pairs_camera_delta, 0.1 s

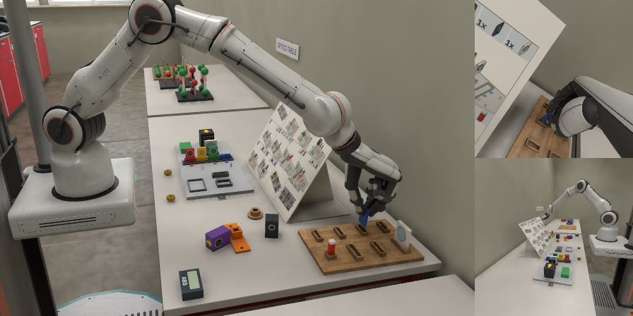R 317 122 989, 1 92 40, 98 -9 18, 1, tips 22 57 175, 33 80 177, 9 79 177, -14 59 81, -31 59 73. Base. Camera 592, -1 -92 -40

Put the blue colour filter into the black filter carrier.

position x=+0 y=-2 z=-1 rotation rx=+0.0 ry=-0.1 rz=+0.1 grip=-1 thumb thumb_x=+1 thumb_y=+13 thumb_z=-5 index index_x=-1 index_y=-5 index_z=-2 middle middle_x=-1 middle_y=-7 middle_z=-3 ring ring_x=-1 ring_y=+2 ring_z=-2 little little_x=+0 little_y=+1 little_z=-1 | base forward=+0 left=+0 turn_left=+0.0
